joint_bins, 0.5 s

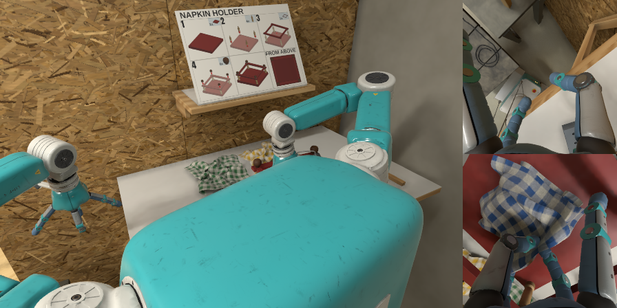R joints 89 86 -81 143 97 -92 -1, 289 -329 83, -5 -24 -97, 24 94 -24, 0, tips 0 -9 121, 81 0 120, 0 3 121, -60 0 123. L joints 84 63 -67 107 -90 88 57, 484 230 115, 16 -2 -99, 98 -10 16, 39, tips 0 26 123, 96 0 108, 0 -26 123, -96 0 109. Torso joints 376. Base. Camera -207 231 603, 72 -50 -49, -59 -81 -4

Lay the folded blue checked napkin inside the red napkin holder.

118 137 127 131 119 144 121 0 128 128 128 128 128 128 128 128 128 128 128 128 128 128 128 128 128 128 128 79 128 128 128 128 128 128 128 128 128 128 128 128 128 128 128 128
